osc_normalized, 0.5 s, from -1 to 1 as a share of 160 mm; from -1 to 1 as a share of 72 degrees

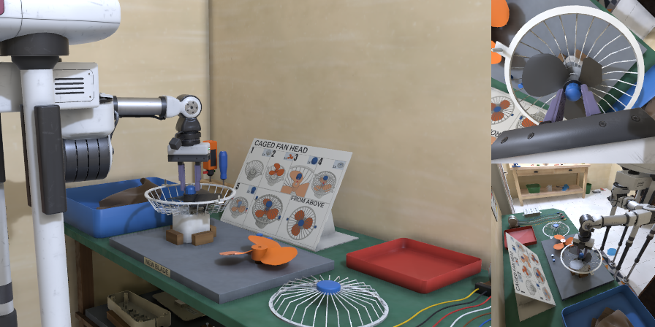R 682 289 177, 2 -1 -100, -71 71 -2, 31. Base. Camera -232 -1105 530, 61 77 -17, 78 -62 0

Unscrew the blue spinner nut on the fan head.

[0.000, 0.000, 0.000, 0.001, 0.001, 0.320, 0.99, 0.000, 0.000, 0.000]
